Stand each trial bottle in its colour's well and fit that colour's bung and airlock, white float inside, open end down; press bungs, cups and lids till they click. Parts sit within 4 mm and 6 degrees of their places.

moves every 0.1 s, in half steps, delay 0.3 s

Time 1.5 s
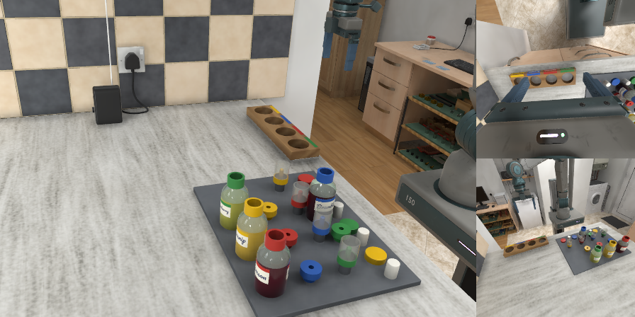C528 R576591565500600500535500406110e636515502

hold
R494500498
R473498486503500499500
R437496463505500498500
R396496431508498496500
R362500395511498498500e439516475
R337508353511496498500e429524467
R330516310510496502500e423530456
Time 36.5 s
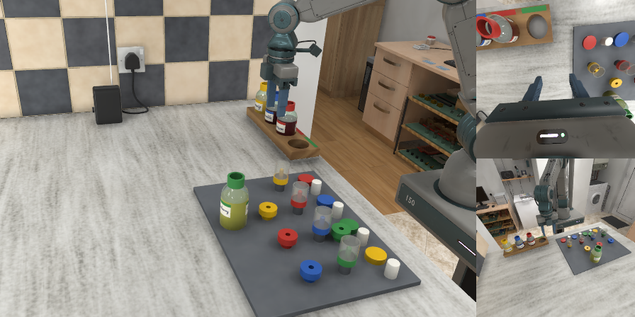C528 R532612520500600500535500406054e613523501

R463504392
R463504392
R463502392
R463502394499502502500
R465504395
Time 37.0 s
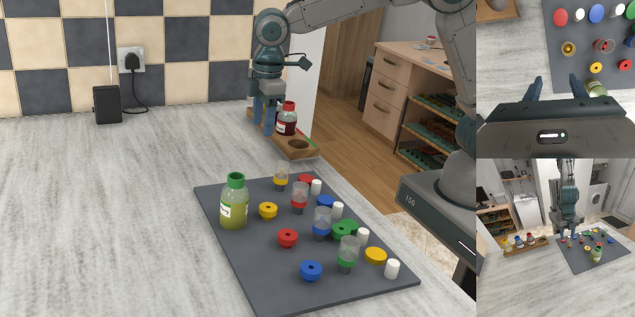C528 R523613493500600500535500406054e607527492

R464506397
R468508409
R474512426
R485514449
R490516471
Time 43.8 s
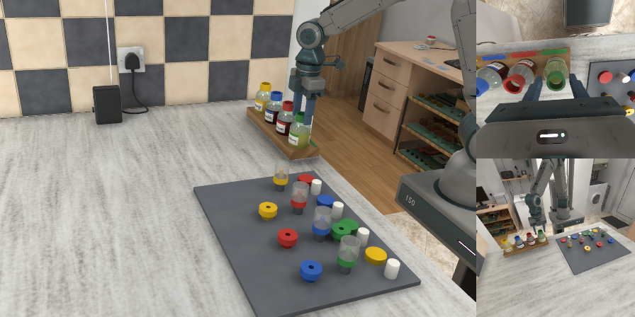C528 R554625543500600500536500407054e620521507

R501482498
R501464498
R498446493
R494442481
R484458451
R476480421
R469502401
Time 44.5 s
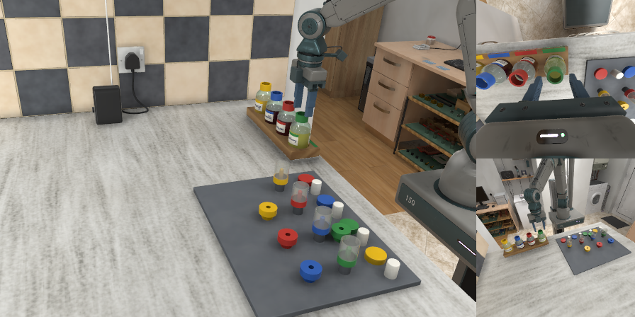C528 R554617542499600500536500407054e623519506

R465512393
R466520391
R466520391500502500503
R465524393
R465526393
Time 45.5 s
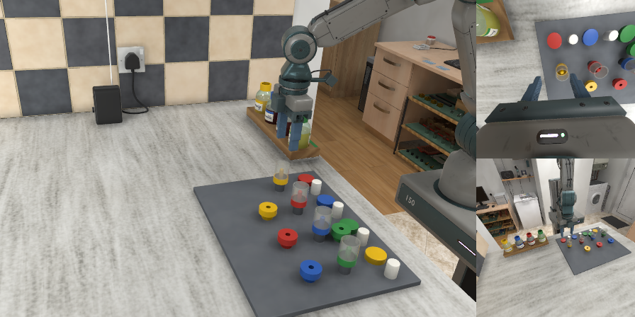C528 R538622493500600500535500406057e618521493

R468542403e457532450
R473546417
R481546437499502502500
R490540464
R495530485
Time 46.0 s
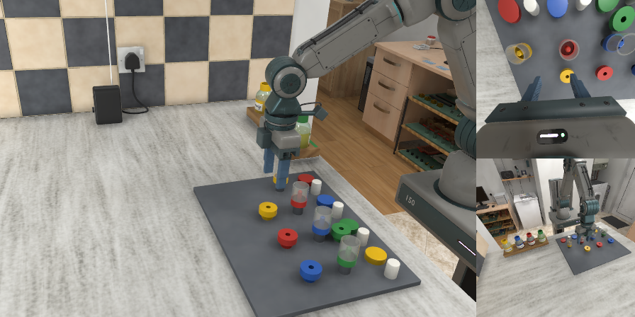C528 R530632467500600500535500406057e607528483

R499520497
R499512502
R499506502
hold
hold
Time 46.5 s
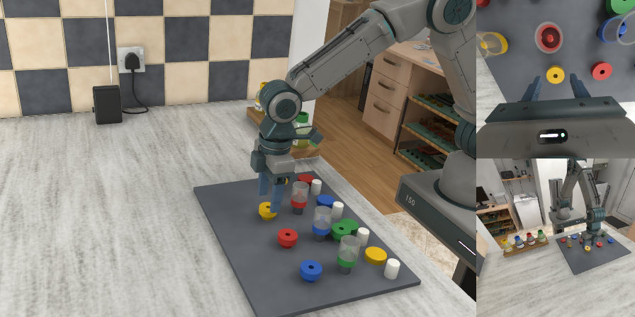C528 R528640460500600500534500406057e601533477

hold
R500512500
R500526500
R500528500
R500520500
R502510501
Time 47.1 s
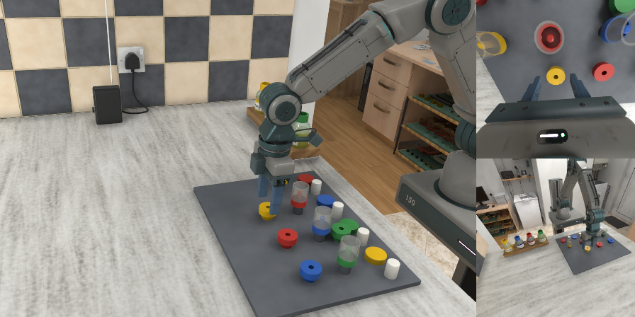C528 R528642460500600500534500406057e600534477

hold
hold
hold
R500498500500500500460
R500500500500500500460
R500500500500500500460
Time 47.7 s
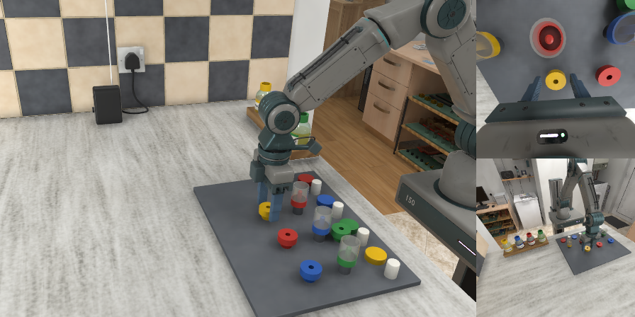C528 R529646461500600500534500406057e598535476

R500500500500500500490
R500490500500500500490
R499474502500500500490
R501454515
R502438541
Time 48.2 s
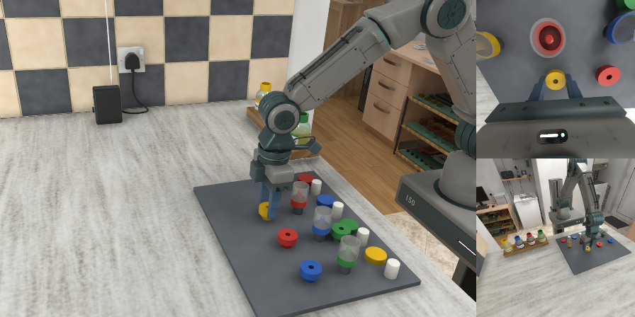C528 R529646460500600500534500406039e598535477

R503432567
R503436589
R501444599
R502450603
R504452604501498498500
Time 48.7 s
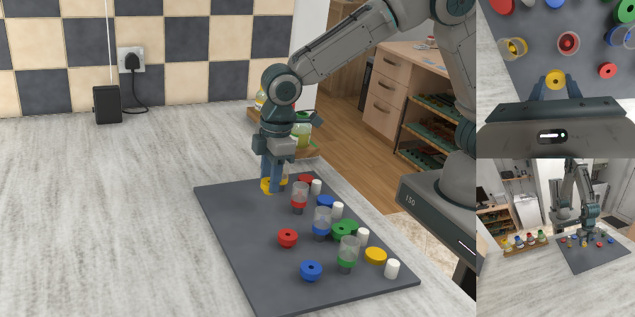C528 R529632470499600500534500406039e604530481

R503454606
R502456608
R502462608
R504464608
R503468610
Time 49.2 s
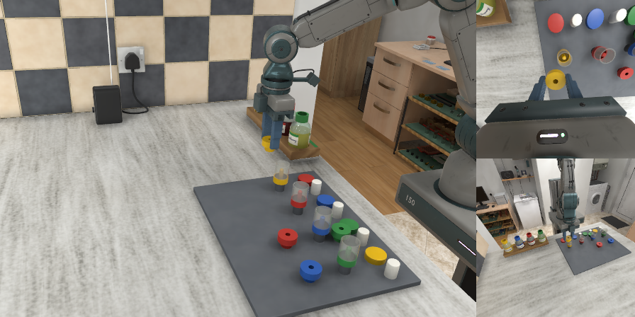C528 R529620496500600500535500406039e610525492

R503470612
R503476612
R503480612
R502482614
R502486614
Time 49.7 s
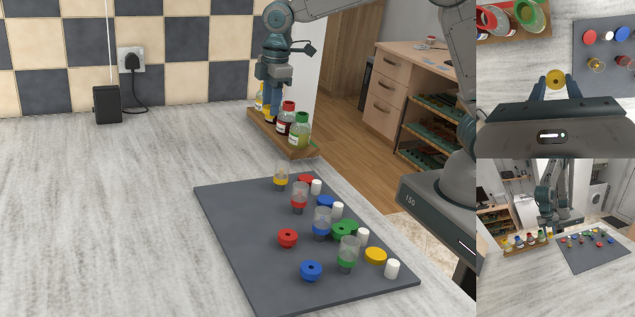C528 R530611525500600500535500406039e611525501

R502490614
R502494614
R502496614
R504500615
R504502615
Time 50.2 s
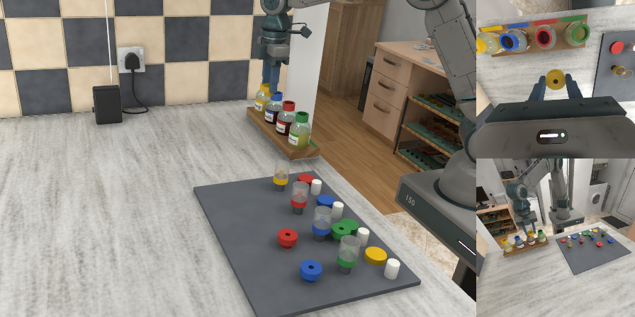C528 R530607554500600500535500406039e607528512

R504506615
R502510614
R501516605
R502520591
R501522565
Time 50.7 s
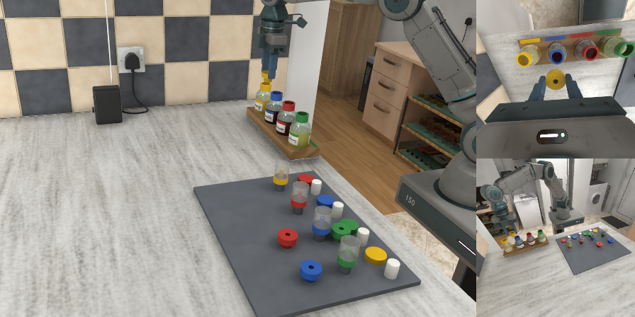C528 R531608583500600500535500406039e600537527

R500520539
R500518517
R500514506
hold
R500502500
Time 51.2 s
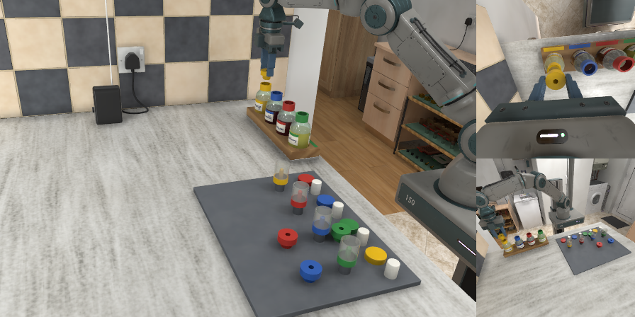C528 R531613601500600500535500406039e596549540

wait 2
R500502500
R500504500
R500508500
R500508500
R501510498
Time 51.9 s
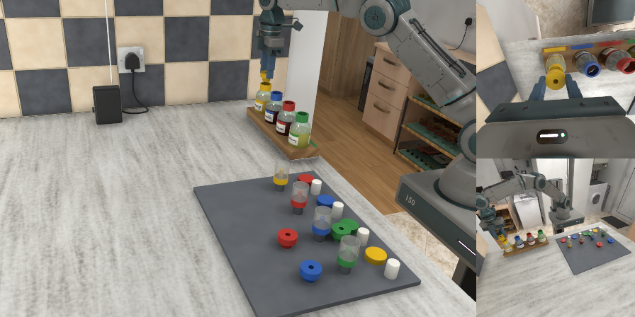C528 R531615601500600500535500406039e595550541

R501510498
R500512500
R500510500
R500512500
R500514500
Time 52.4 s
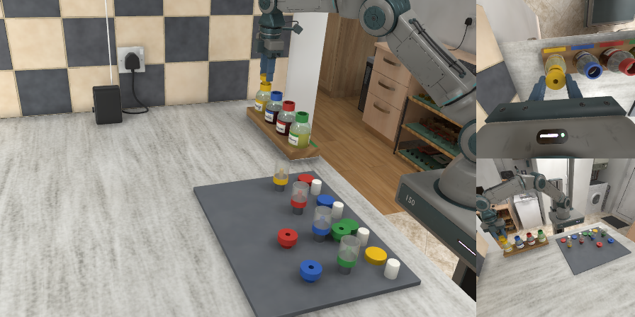C528 R531617601500600500535500406039e595550540

R500518500
R500520500
R500520500
R500522500
R500526500
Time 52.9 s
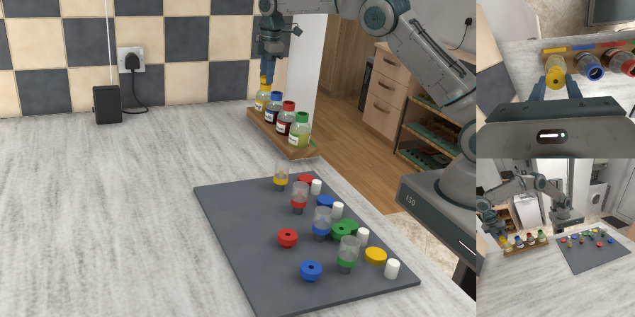C528 R531619601499600500535500406039e595550541

R500530500
R500534500
R500534500
R497502501500500500500
R497502501499500497500
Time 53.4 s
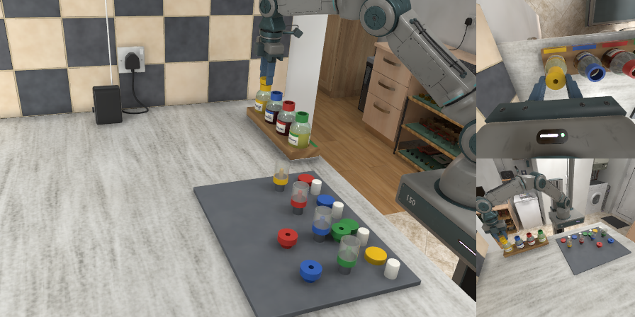C528 R531620601499600501535501406039e595550540

hold
hold
hold
hold
R503502499500500500518
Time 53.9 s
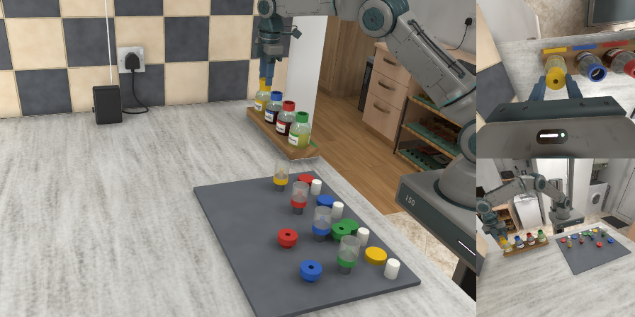C528 R531620601500600500535500406039e595551541

hold
hold
hold
hold
hold
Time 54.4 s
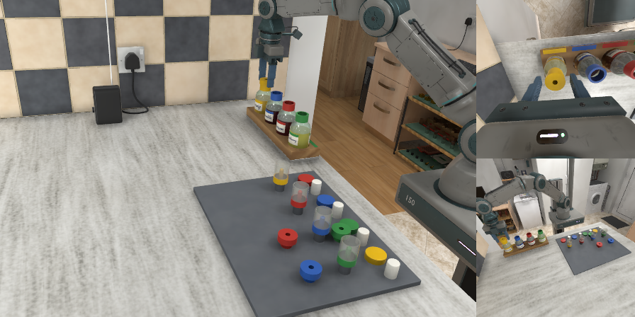C528 R531621601499600500535500406057e595550541

R500482500
R499464497
R502450484
R503448463
R505462429
R507480402
R508494388
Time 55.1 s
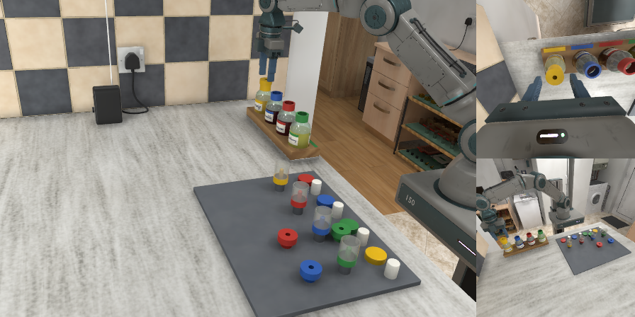C528 R531615600499600500535500406057e596549540

R509498386
R509502386
R509504384
R509506384
R509506384
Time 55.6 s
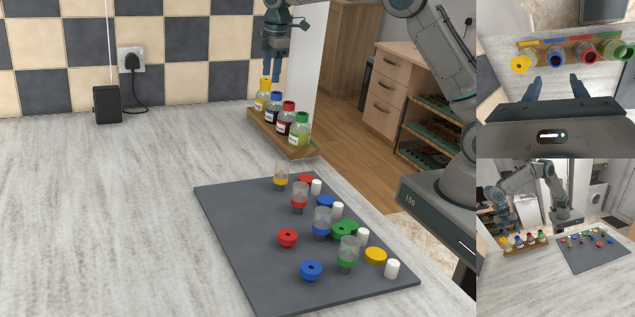C528 R533609577499600500535501406057e603534524

R507508385
R507508385
R509510386
R509510386
R509512384
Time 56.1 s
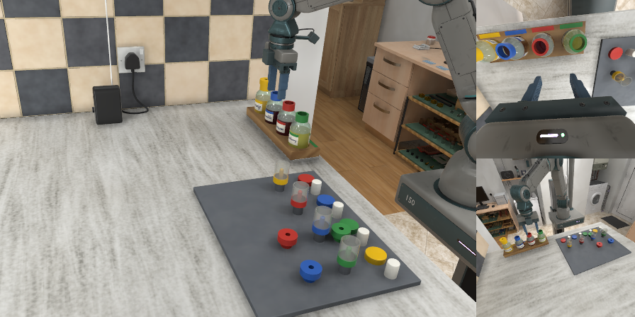C528 R535611547499600500535501406057e611525510

R509514386
R509514386
R509516386
R507516385
R506518387
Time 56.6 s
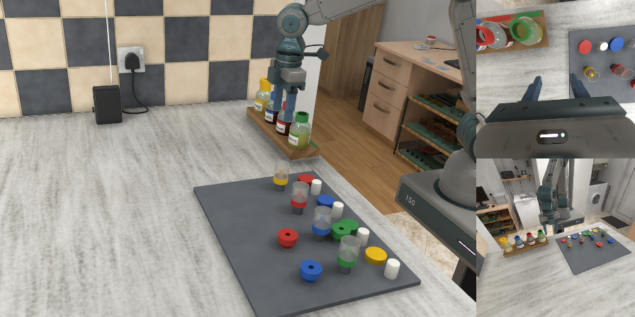C528 R538614518500600500535500406057e618521500

R509520386
R509520386
R509522386
R508522388
R508524388
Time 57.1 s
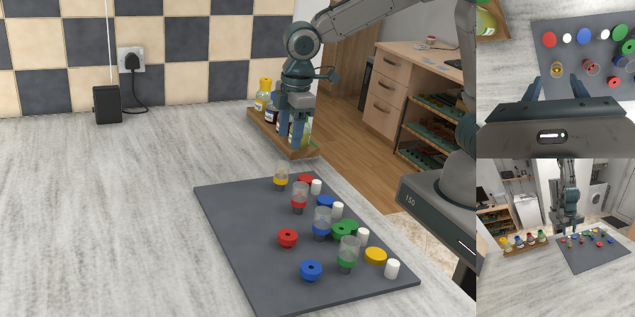C528 R540618489500600500535500406057e619520492

R508526388
R508526388
R508526388
R508528388
R507530390
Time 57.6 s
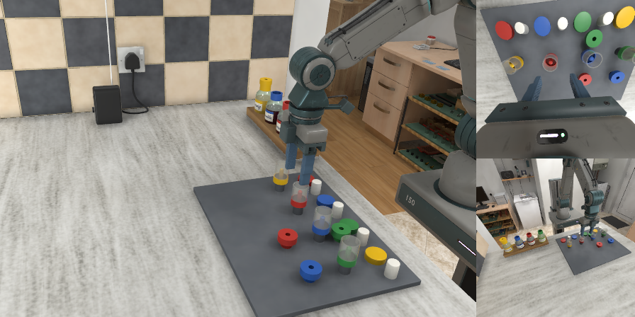C528 R542624460500600501535501406057e616523483

R507532390
R508532392497502501500
R508532405
R505532423
R504528450
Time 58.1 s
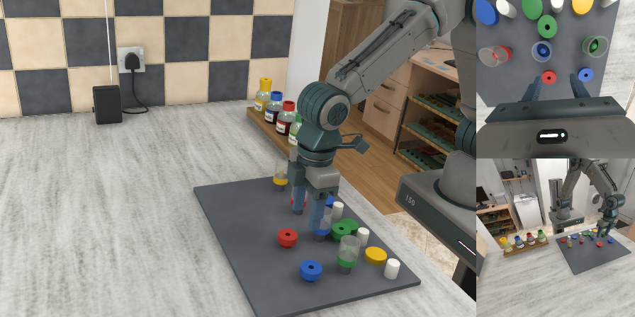C528 R544632431500600501535501406057e610529470

R502524473
R502518490
R499512497
R500506500
hold
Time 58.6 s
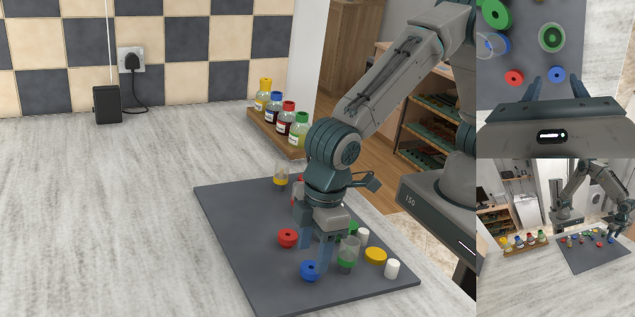C528 R546639414500600500534500406057e606536460

hold
hold
R500514500
R499526502
R501528503
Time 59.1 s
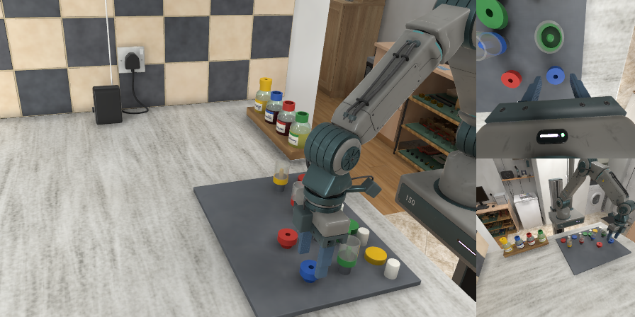C528 R546641413500600500534500406057e606536460

R500518500
R500508500
hold
hold
hold
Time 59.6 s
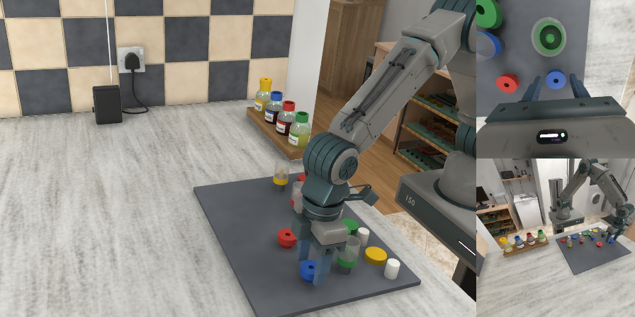C528 R546646414500600500534500406057e604538459

R502500501500500500460
R500500500500500500460
R500500500500500500460
R500500500500500500490
R500490500500500500490
R500472500500500500490
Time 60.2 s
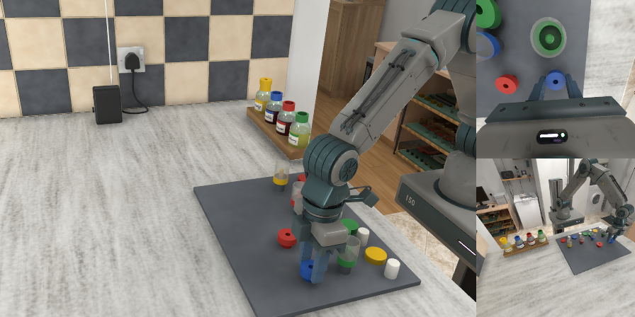C528 R546646414500600500534500406039e604538459

R500452511
R499434532
R499430559
R496438586
R496450601
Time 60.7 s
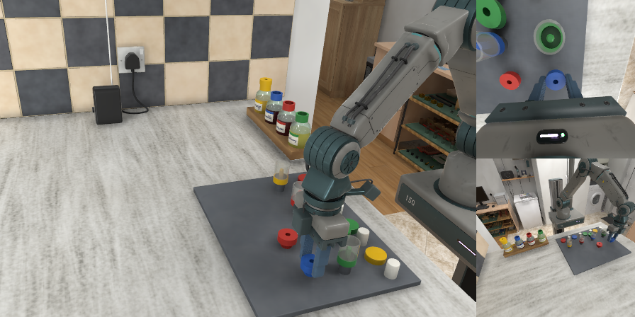C528 R546641414500600500534500406039e606536460

R495454609
R497456610
R496460612503498499500
R495464611
R495466611
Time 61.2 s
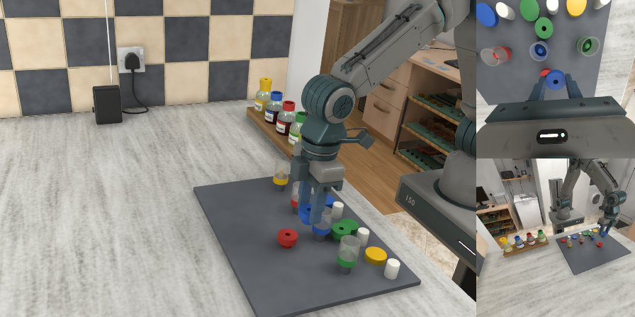C528 R545626435500600499534500406039e614526473

R496466614
R496468614
R496472614
R496476614
R495478616
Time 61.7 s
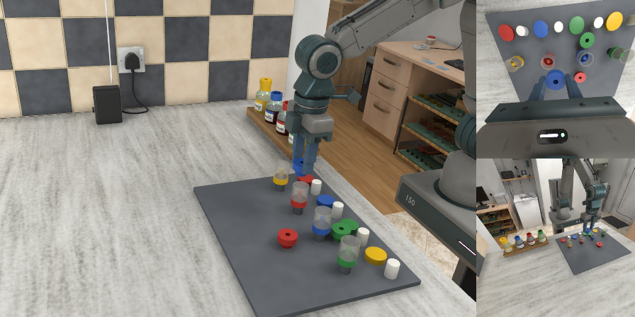C528 R544617464500600500535500406039e621520485

R495480616
R495482616
R495484616
R496488618
R496490618
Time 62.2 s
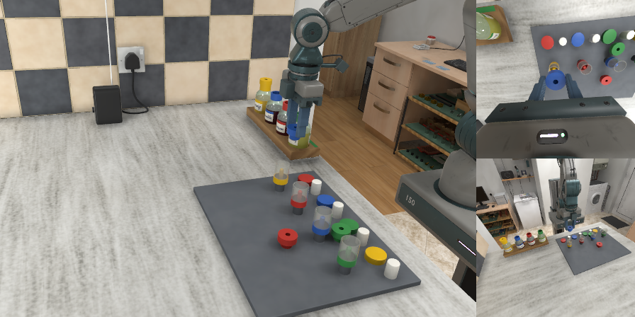C528 R542610493500600500535500406039e624518494

R494492618
R495496616
R495500616500498500500
R494500618
R496502618
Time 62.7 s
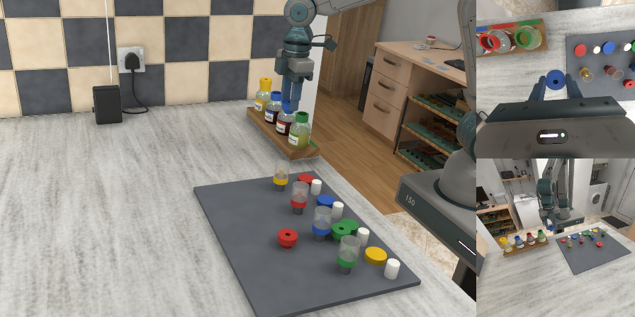C528 R541607523500600500535500406039e622519501

R496506618
R495508616
R495510616
R495514609
R496518595
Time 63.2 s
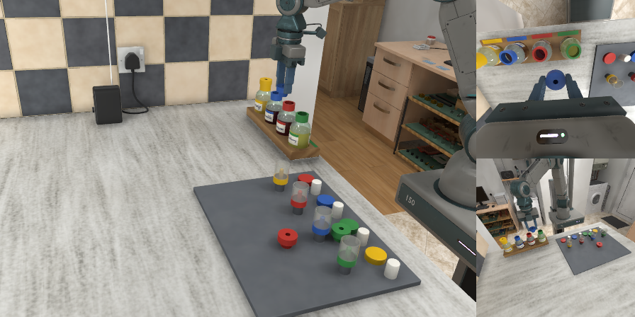C528 R540607553500600499536500407039e613524511

R497522570
R499522542
R499520521
R500514506
R499508502
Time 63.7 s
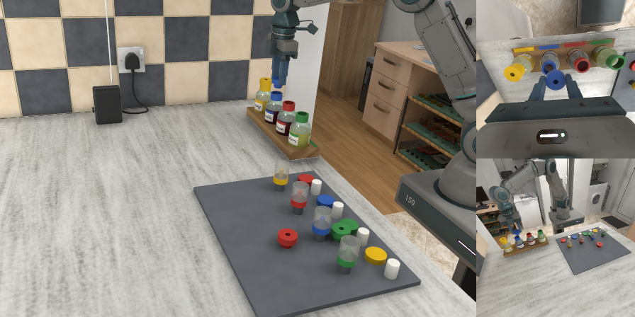C528 R539611578500600499536499407039e605533524

R501502498501500498500
hold
hold
hold
R500502500
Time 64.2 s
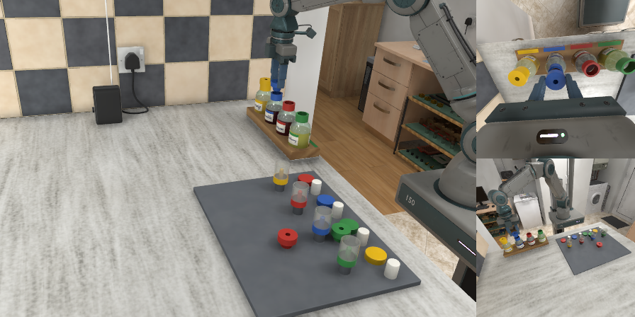C528 R539615581500600500536500407039e604534525

R502504501
R502508501
R502508501
R500510500
R500510500
R500512500
